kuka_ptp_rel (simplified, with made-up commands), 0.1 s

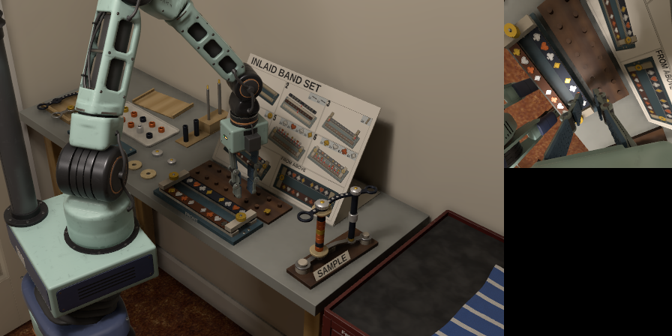R joints -41 27 -35 123 26 37 82, 417 74 78, 0 0 -100, 100 -7 0, 26. Torso joints 396. Base. Camera -340 -1125 1093, 45 69 -56, 84 -54 0

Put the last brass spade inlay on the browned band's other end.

PTP_REL {A1 2.41, A2 1.53, A3 0.24, A4 -1.74, A5 0.81, A6 0.52, A7 -1.16}
